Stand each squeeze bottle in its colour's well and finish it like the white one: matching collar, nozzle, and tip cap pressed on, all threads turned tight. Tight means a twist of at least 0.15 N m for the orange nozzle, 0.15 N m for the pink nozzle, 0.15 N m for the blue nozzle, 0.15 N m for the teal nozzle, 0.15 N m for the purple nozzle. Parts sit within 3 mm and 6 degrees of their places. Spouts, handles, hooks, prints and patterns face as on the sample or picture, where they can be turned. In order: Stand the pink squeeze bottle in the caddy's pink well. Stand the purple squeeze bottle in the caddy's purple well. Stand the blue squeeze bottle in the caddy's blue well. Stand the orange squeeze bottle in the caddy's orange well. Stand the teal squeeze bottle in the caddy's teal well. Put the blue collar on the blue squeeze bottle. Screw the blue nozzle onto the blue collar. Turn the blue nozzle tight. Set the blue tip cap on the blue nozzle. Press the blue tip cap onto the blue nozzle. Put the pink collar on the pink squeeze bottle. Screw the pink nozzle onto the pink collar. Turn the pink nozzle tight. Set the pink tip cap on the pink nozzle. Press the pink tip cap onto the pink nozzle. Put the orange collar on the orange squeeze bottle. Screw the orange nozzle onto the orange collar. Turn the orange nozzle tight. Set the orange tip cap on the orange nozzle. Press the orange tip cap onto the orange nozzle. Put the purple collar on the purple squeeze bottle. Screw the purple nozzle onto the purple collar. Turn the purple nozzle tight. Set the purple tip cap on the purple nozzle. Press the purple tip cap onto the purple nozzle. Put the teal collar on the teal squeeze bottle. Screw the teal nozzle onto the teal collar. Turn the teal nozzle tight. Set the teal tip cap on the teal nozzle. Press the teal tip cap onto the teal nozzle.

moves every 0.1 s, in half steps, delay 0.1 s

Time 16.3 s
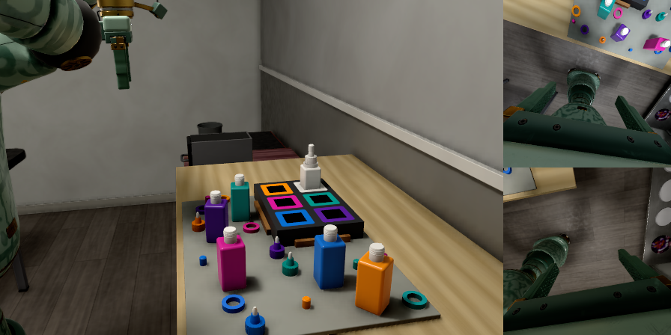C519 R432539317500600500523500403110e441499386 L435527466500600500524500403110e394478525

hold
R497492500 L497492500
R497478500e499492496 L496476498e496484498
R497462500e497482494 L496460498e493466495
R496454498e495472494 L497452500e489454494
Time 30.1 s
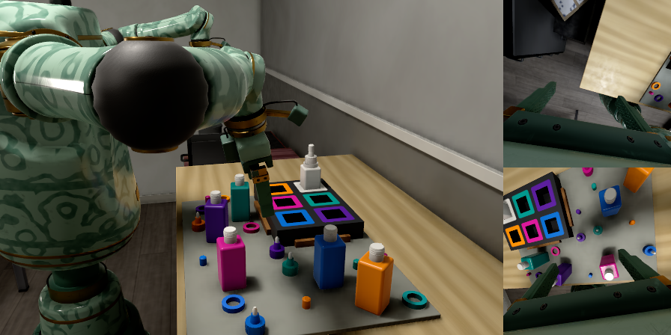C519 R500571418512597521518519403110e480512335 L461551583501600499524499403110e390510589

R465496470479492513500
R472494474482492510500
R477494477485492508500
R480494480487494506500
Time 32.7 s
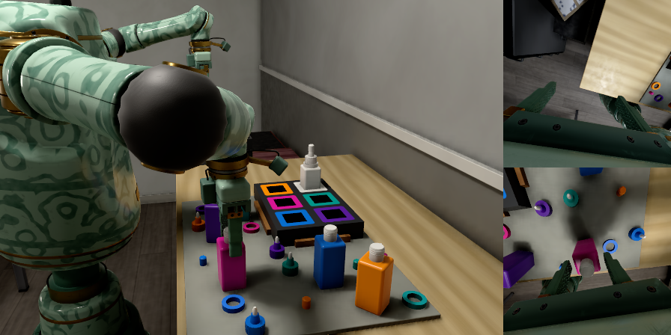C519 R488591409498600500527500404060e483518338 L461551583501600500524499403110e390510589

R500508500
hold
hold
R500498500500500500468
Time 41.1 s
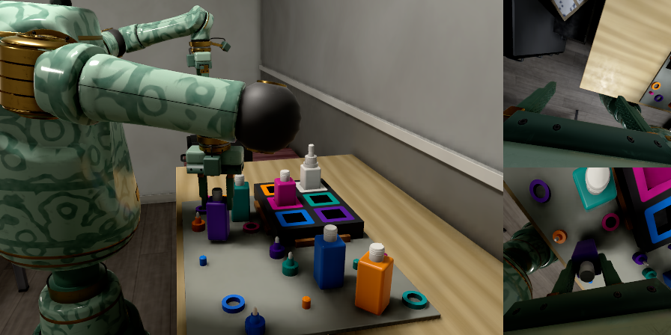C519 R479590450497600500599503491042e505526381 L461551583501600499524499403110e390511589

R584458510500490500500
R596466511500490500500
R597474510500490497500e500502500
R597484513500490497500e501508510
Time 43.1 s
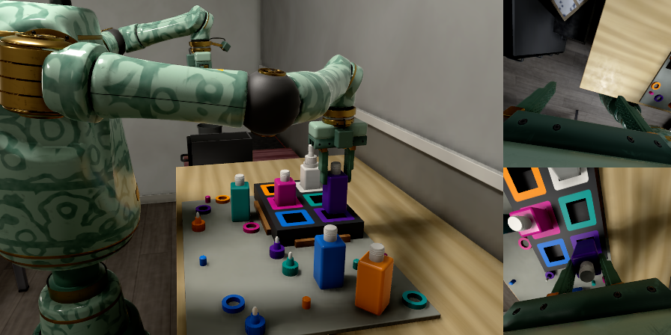C519 R543583459499600501598501517042e506525396 L461551583501600500524499403110e390510589

R500512500
R499514499
R499518499
R499524499
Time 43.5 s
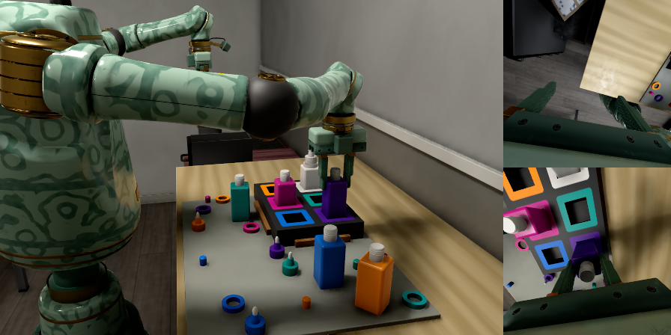C519 R542586459498600501598502517042e505527397 L461551583501600500524499403110e390510589

R500530500
R500524500
R499516499
R497508500
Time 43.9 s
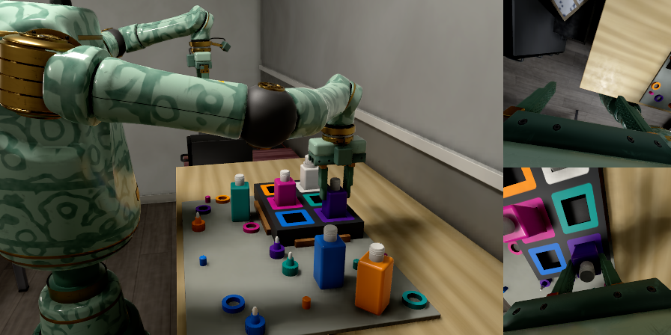C519 R543592459498600501598502517042e505530397 L461551583501600499524499403110e390510589

hold
R500500500
hold
R500500500500500500513
hold
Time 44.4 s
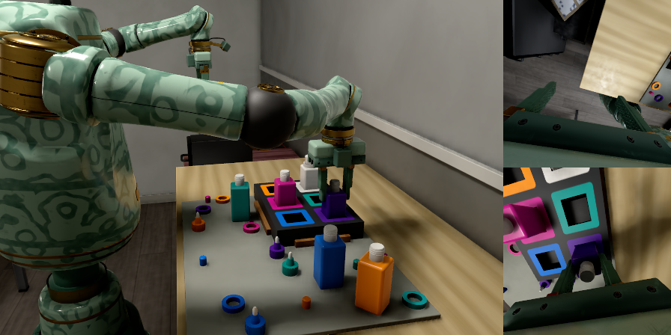C519 R542592459498600501598502517042e505530397 L461551583501600500524499403110e390510589

hold
hold
R499496499
R499474499
R497450494
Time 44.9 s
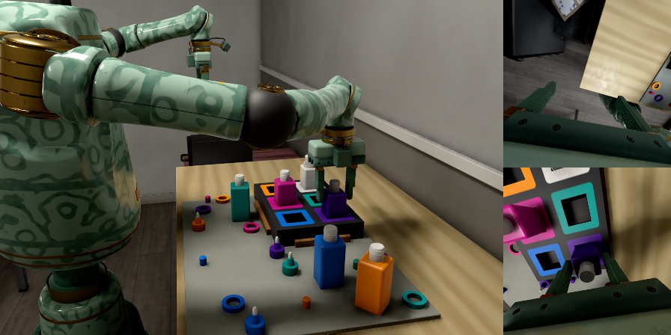C519 R542592459498600501598502517055e505530397 L461551583501600499524499403110e390510589

R492442473
R486448445501500499505
R481468418
R477486402
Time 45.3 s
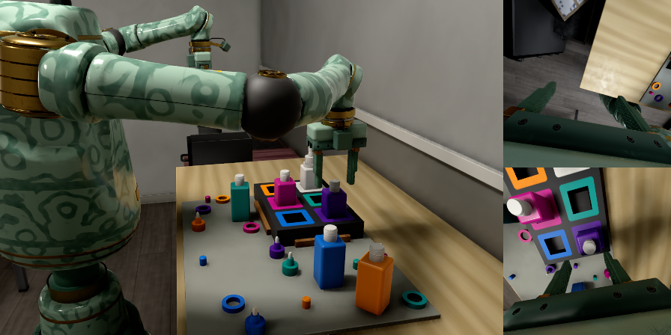C519 R541580451499600502598500517060e506525389 L461551583501600499524499403110e390510589

R475496397
R475496397
R475496397500502503500
R476496398
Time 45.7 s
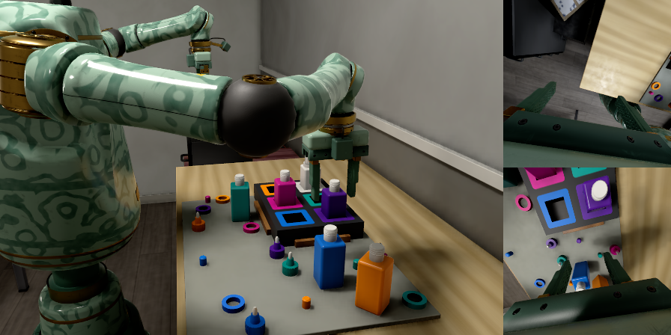C519 R536579429499600502599500517060e501524367 L461551583501600499524499403110e390510589

R478496410
R482498425499500501500
R487506450
R493514471
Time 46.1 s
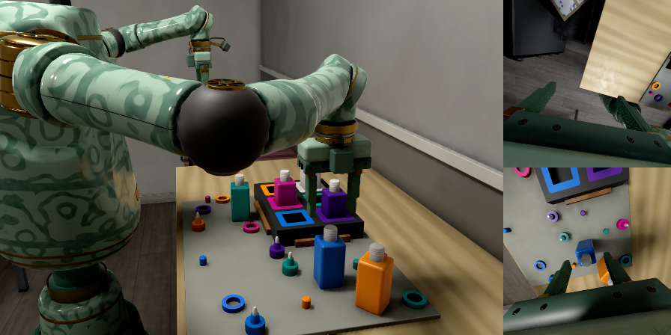C519 R532578412499600502599501516060e493523351 L461551583501600499524499403110e390510589

R498510489
hold
hold
R499524499
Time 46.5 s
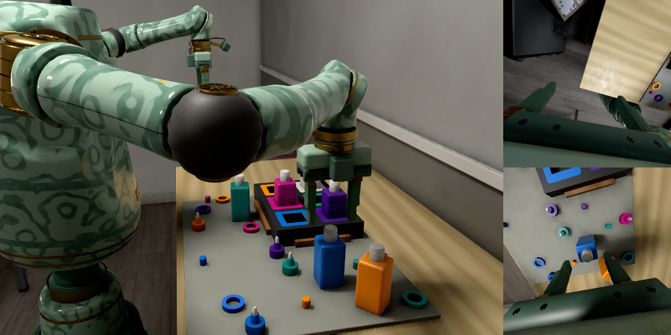C519 R531580409498600502599501517060e491523348 L461551583501600499524499403110e390510589

R500548497
R500558497
R500552500
R499536501
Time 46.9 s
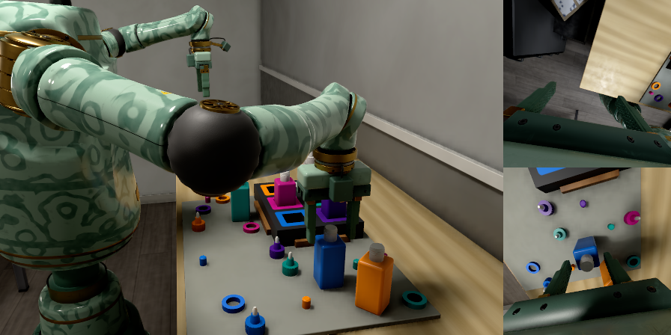C519 R531590409498600502599502516060e491527349 L461551583501600500524499403110e390510589

R500520500
R500508500
hold
hold
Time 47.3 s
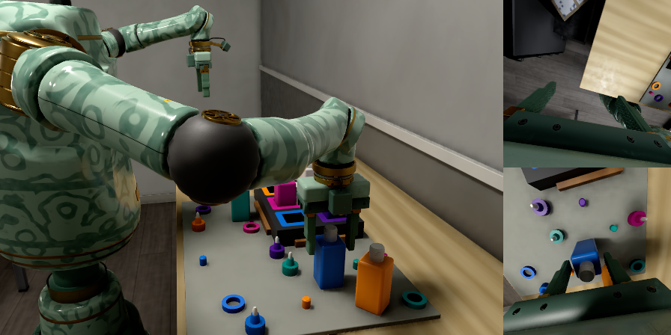C519 R531594409498600502599501517060e490530349 L461551583501600500524499403110e390510589

R499500499499500501468
hold
hold
hold
R499496501
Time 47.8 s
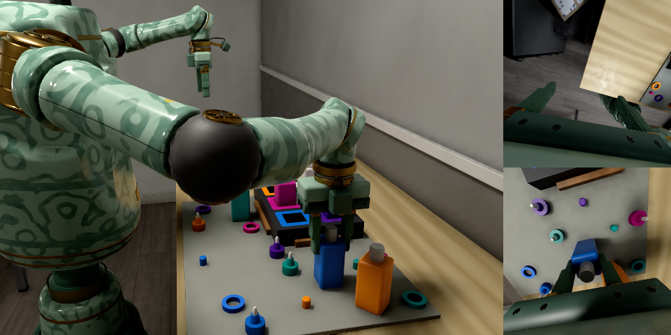C519 R531594409498600501599502517042e491530349 L461551583501600500524499403110e390510589

R497478511
R494458527
R487454557
R480460585
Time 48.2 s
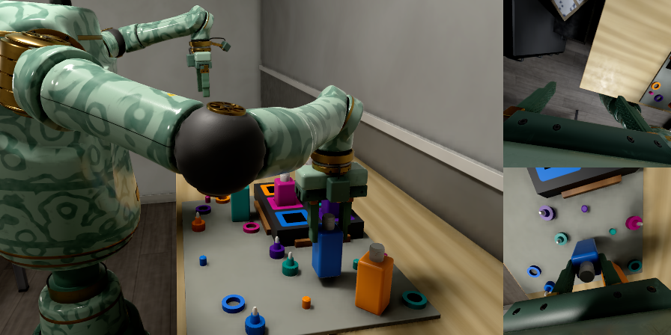C519 R530589413498600501599502516042e492528351 L461551582501600500524499403110e390510589

R476466599501498499500
R474468603
R474474603
R476480602
